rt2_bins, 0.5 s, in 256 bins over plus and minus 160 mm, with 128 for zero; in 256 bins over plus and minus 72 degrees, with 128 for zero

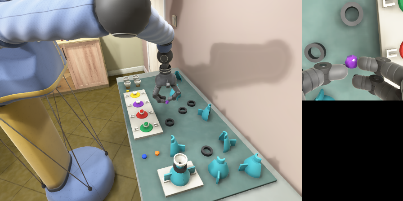R 726 -172 99, 1 0 -100, -99 13 -1, 9, tips 0 -19 159, 15 16 160, -15 10 158. Base. Camera 551 -953 668, 9 81 -58, 99 -16 -6

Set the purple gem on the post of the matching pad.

0 42 189 126 128 128 128 255 128 128 128 128 128 128 128 128 128 128 128 128
